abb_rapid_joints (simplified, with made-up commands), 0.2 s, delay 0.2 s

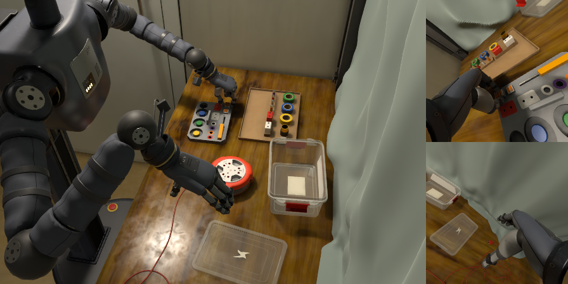R joints 49 61 -23 123 62 -98 40, 489 -312 383, 0 0 -100, 100 0 0, 96, tips 15 -12 123, 21 106 124, 4 106 125, -13 107 122, -28 104 102. L joints -19 55 -9 109 26 -41 36, 424 392 31, 4 0 -100, -100 -4 -4, 6, tips 15 -32 124, 15 -61 125, 7 -45 63, -10 -43 56, -22 -42 51. Torso joints 746. Base. Camera 646 -854 1123, -16 68 -72, 98 19 -4
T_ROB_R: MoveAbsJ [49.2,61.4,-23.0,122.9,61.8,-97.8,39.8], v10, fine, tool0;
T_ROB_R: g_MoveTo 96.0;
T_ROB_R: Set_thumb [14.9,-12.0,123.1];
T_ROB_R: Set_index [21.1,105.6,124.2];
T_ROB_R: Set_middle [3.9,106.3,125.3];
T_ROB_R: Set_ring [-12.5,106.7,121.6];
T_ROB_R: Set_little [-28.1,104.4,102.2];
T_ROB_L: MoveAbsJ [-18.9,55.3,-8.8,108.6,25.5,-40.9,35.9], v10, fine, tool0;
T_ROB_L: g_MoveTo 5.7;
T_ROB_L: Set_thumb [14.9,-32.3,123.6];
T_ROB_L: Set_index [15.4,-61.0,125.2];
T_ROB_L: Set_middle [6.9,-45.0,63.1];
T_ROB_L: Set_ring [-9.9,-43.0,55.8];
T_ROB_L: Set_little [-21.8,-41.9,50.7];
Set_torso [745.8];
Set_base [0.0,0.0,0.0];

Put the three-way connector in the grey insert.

T_ROB_L: MoveAbsJ [-19.0,55.5,-8.7,108.9,25.6,-41.1,36.0], v10, fine, tool0;
T_ROB_L: g_MoveTo 8.5;
T_ROB_L: Set_thumb [14.8,-29.6,123.9];
T_ROB_L: Set_index [14.7,-63.1,125.3];
T_ROB_L: Set_middle [6.8,-45.1,63.1];
T_ROB_L: Set_ring [-10.2,-42.3,56.1];
T_ROB_L: Set_little [-21.3,-41.5,50.9];
